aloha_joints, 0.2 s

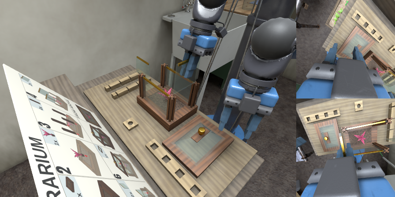R joints -35 1 114 -9 -104 35, 422 -19 242, 25 -1 -97, -5 -100 0, 9. L joints -8 -1 107 -6 -97 30, 464 185 188, 18 8 -98, 40 -92 0, 51. Torso joints 831. Base. Camera 809 249 540, -48 -57 -67, -76 65 -2
[-0.139, -0.011, 1.873, -0.101, -1.695, 0.525, 0.54, -0.610, 0.023, 1.997, -0.159, -1.811, 0.608, 0.09, 0.831, 0.000, 0.000, 0.000]

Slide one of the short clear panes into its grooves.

[-0.139, -0.011, 1.873, -0.101, -1.695, 0.526, 0.54, -0.612, 0.016, 1.988, -0.159, -1.795, 0.612, 0.00, 0.831, 0.000, 0.000, 0.000]
